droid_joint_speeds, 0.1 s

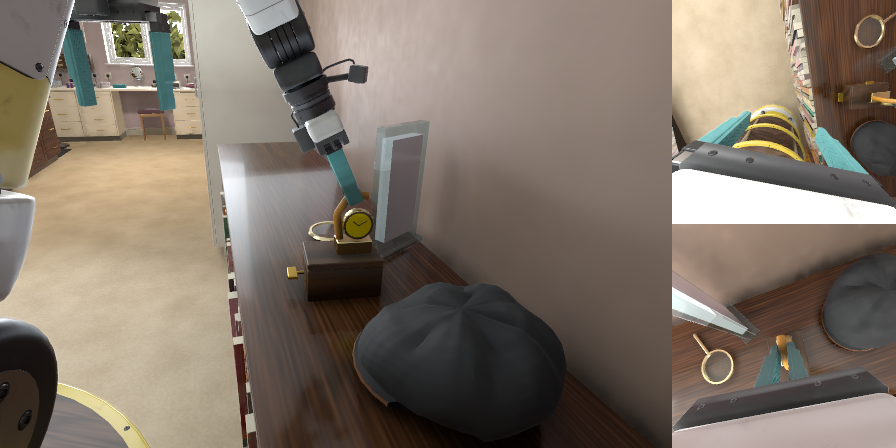R joints -7 21 -15 102 -35 51 85, 603 -333 177, 13 -40 -91, -95 -31 1, 14. L joints -30 15 -2 88 -8 82 29, 512 -18 323, 0 0 -100, 0 -100 0, 110. Camera -6 -387 384, 91 12 -39, 14 -99 3

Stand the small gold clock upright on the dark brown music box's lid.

[0.02, 0.02, 0.01, -0.01, 0.02, 0.00, -0.02, 0.64, 0.07, -0.08, 0.05, 0.17, 0.07, -0.26, -0.29, 0.36]
